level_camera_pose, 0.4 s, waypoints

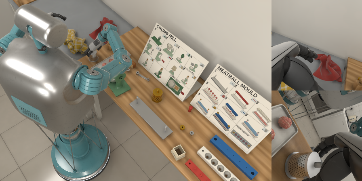R -271 1221 1143, -26 91 33, -78 1 -63, 67, tips 15 7 125, 24 89 126, 7 89 125. L -462 1064 1229, 78 62 -7, -11 3 -99, 96, tips 15 12 123, 24 -105 124, 6 -106 125. Base. Camera 2150, 1 83 56, 100 -1 0
R432805536474591533422501437067t500500500i500500500m500500500 L384766557578562493489503401096t500500500i500500500m500500500 B500500500

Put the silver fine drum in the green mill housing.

R432805536474591533422501437074t499495499i500502499m500503500 L384766558579561493489502401096
